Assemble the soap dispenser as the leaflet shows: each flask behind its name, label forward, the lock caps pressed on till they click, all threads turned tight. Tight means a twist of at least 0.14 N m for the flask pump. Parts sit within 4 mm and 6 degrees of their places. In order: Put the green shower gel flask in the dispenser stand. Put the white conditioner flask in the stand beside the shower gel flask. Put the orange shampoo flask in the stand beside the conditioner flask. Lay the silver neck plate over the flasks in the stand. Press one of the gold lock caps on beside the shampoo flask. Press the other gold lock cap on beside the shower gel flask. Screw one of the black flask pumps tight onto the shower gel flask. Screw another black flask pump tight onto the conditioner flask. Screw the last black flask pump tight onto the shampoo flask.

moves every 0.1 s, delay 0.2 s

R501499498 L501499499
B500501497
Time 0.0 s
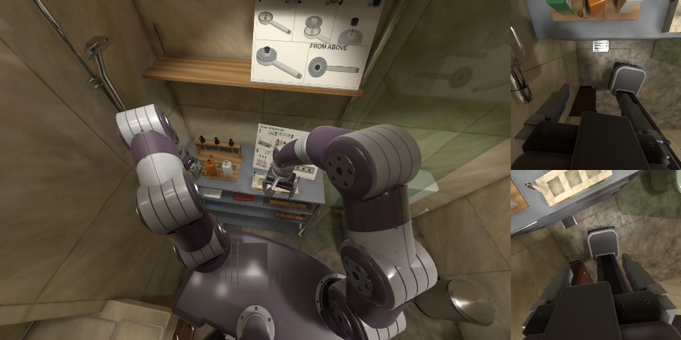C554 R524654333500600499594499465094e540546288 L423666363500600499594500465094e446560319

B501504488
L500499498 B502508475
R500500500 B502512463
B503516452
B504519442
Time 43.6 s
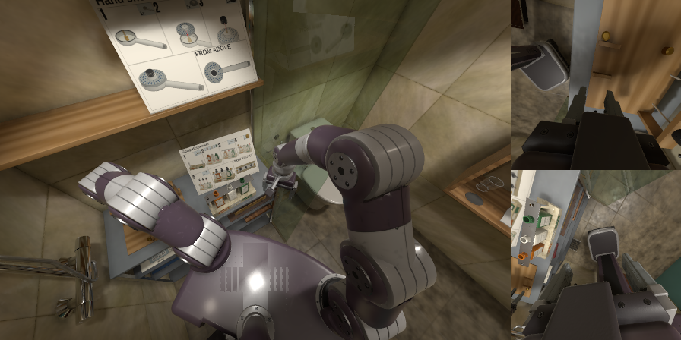C554 R524653333500600499594499465094e541546288 L380713316501600500447501585036e407596302

L470527480
L484522488
L494513495
hold
hold
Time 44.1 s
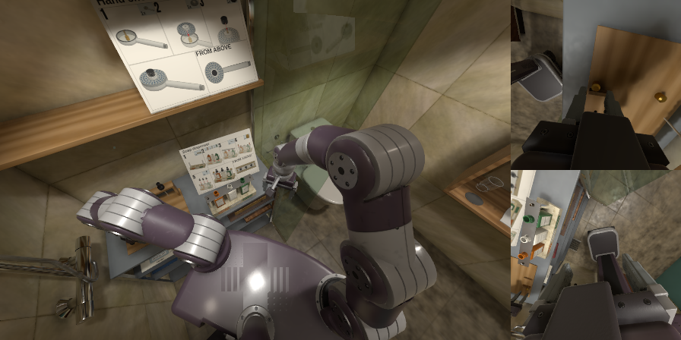C554 R525653333500600500594499465094e541546288 L363727307501600500448500585036e400612296

hold
hold
hold
L500500500
hold
hold
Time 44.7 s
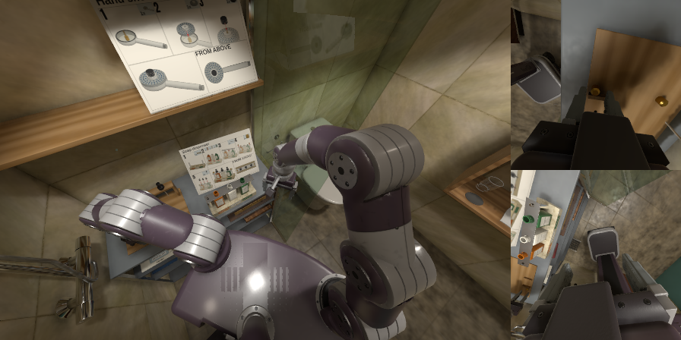C554 R525653333501600499594499465094e541546288 L362727307500600500448500586036e400612296

hold
L502506500
L502513500
L502517500
L501515499500500500500
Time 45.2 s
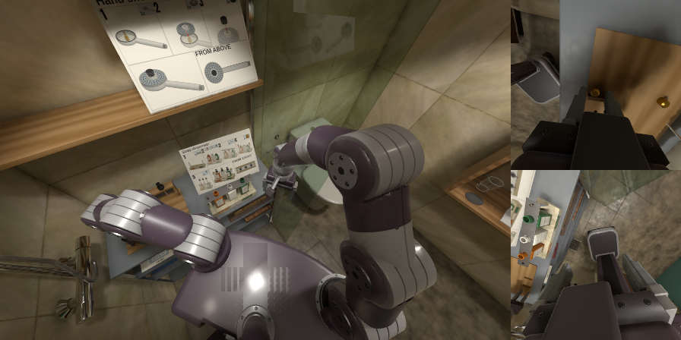C554 R525653333500600499594499465094e541546288 L362730307500600500448500586036e400615297

L501509499
hold
hold
L501498500500500500464
L501499500
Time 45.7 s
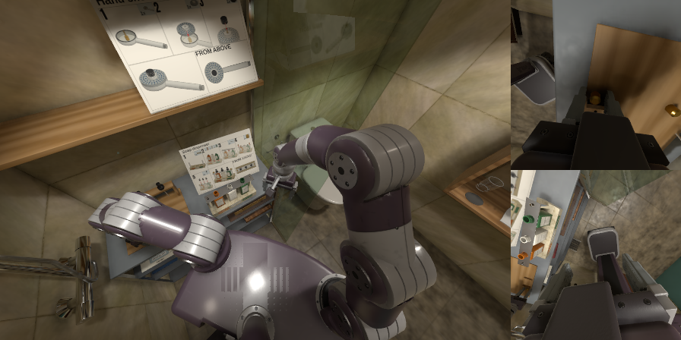C554 R525653333500600499594499465094e541546288 L363735307500600500448500586036e400619297

hold
hold
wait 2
L502490500
L506478502500501500500
L517465509500504500500
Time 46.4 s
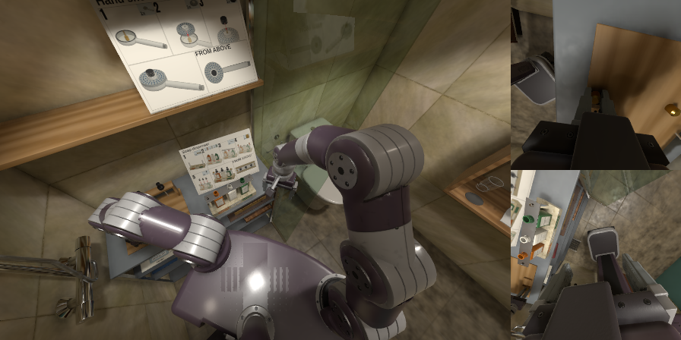C554 R525653333501600499594499465094e541546288 L363734307500600500448500586018e400618297

L530458516500508499500
L541458523500511499500
L549462527499513499500
L552465529499516499500
L552467530500518499500
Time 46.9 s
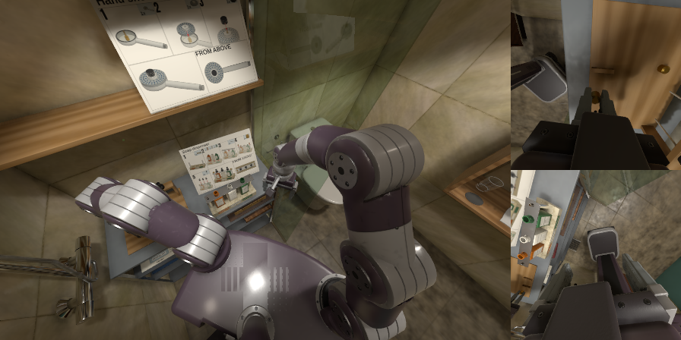C554 R525653333501600499594499465094e541546288 L379714316499600500462500592018e408595304

L553467530500519498500
L553467529500518498500
L553467529500516498500
L554467529500514499500
L555469529500514499500
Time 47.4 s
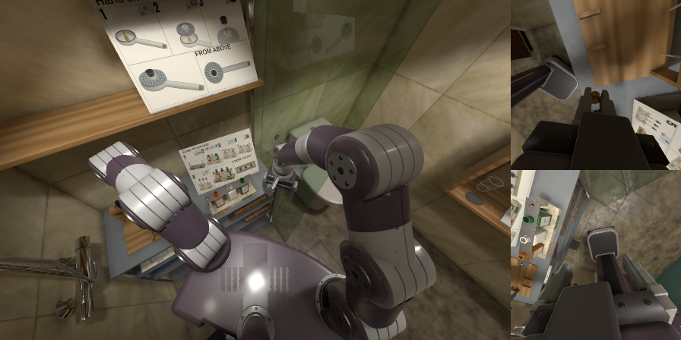C554 R524653333501600499594499465094e541546288 L403699330499600499490501599018e423579312

L555473530500515498500
L555483530500517498500
L551494528501519498500
Re500499500 L537506519501515498500e520507512
L521513510501508499500e509512511
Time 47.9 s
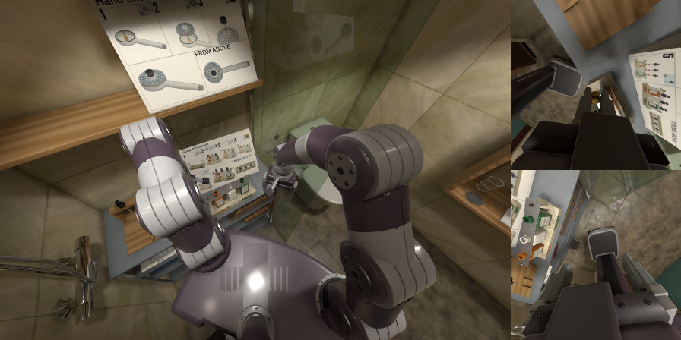C554 R524653333501600499594499465094e540546288 L433687347499600499521501598018e447567320

L509511503501503499500e502509507
Le500504502
L501499499500501500500
hold
hold
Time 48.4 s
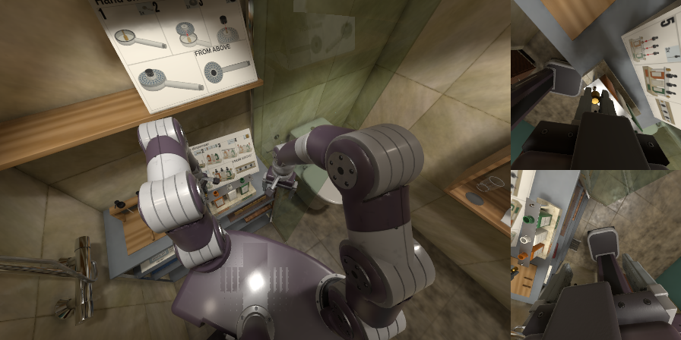C554 R524653333501600499594499465094e540546287 L438690349500600500529500596018e449570323

L501505498
L502511497
L502513497
L502512497
L501510498
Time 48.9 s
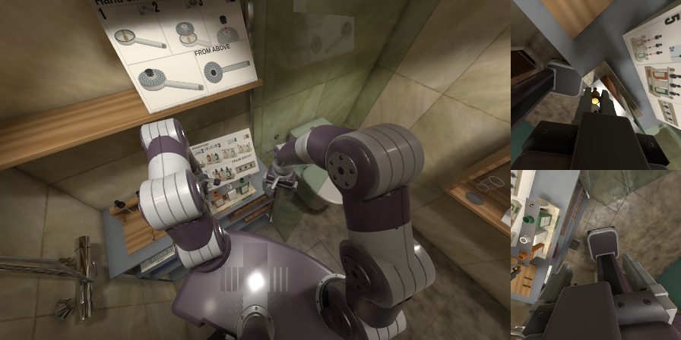C554 R524653333500600499594499465094e540546287 L439694349500600499529501596018e449573325

L501509498
L500507499
L500507499
L501506499
L501507498
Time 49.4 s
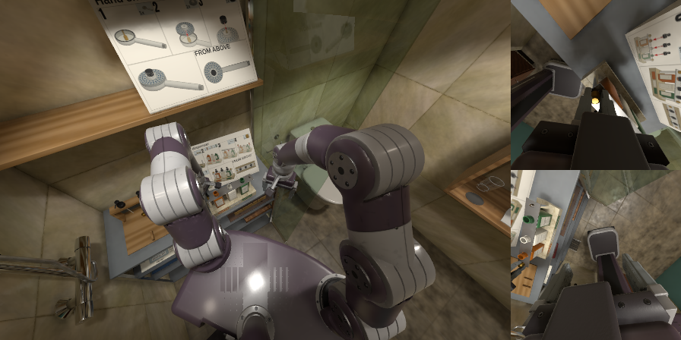C554 R524653333500600499594499465094e540546288 L439699349500600499529501596018e448577327

L501507498
hold
hold
hold
L501502498
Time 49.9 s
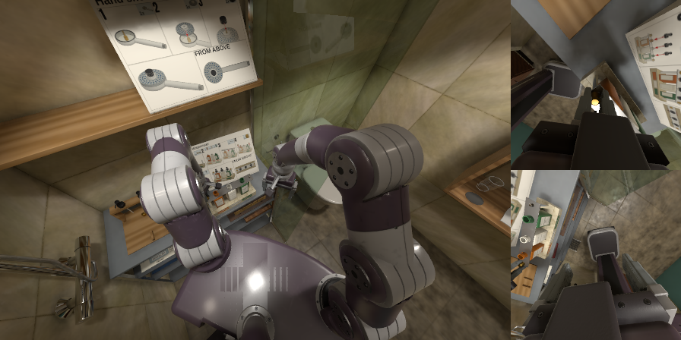C554 R524653333500600499594499465094e540546288 L439700349500600500529500596018e447578328

L501501498
L501499498
L501496498
hold
hold
hold
